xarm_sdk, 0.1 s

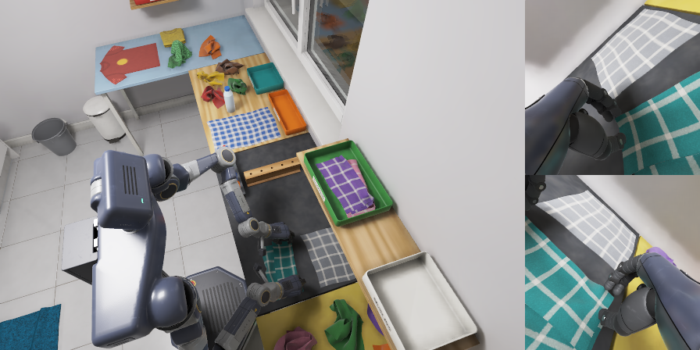R 442 -156 53, 17 2 -99, 98 9 17, 27, tips 15 26 124, 24 68 125, 6 69 125, -10 40 66, -22 39 59. L 475 39 49, 14 -2 -99, -98 11 -14, 24, tips 15 -28 124, 23 -66 126, 6 -66 126, -10 -40 66, -21 -39 59. Base. Camera 294 -445 1338, 13 55 -82, 95 -30 -6
right.set_servo_cartesian([441.6, -156.4, 52.6, 170.3, -0.2, 95.1])
right.set_gripper_position(242)
right.move_thumb(15.0, 26.1, 124.2)
right.move_index(23.9, 68.0, 124.9)
right.move_middle(6.4, 68.9, 124.8)
right.move_ring(-9.9, 40.0, 65.8)
right.move_little(-21.6, 38.8, 59.3)
left.set_servo_cartesian([475.3, 39.5, 48.8, -171.7, -0.2, -96.5])
left.set_gripper_position(209)
left.move_thumb(14.6, -27.6, 124.3)
left.move_index(23.4, -66.1, 125.7)
left.move_middle(6.3, -66.2, 125.7)
left.move_ring(-9.9, -40.4, 65.6)
left.move_little(-21.3, -38.6, 59.2)
base.move(0.0, 0.0, 0.0)

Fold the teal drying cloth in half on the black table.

right.set_servo_cartesian([432.3, -152.5, 40.6, 168.1, -0.3, 96.6])
right.set_gripper_position(187)
right.move_thumb(15.5, 32.9, 122.7)
right.move_index(23.4, 65.2, 124.6)
right.move_middle(6.4, 65.4, 124.4)
right.move_ring(-9.9, 40.8, 65.6)
right.move_little(-21.1, 38.9, 59.0)
left.set_servo_cartesian([472.9, 38.8, 39.0, -169.2, -0.2, -97.5])
left.set_gripper_position(156)
left.move_thumb(15.2, -31.8, 123.7)
left.move_index(23.4, -63.1, 125.2)
left.move_middle(6.3, -63.2, 125.2)
left.move_ring(-10.0, -40.5, 65.8)
left.move_little(-21.0, -38.6, 59.1)
base.move(0.0, 0.2, 0.0)
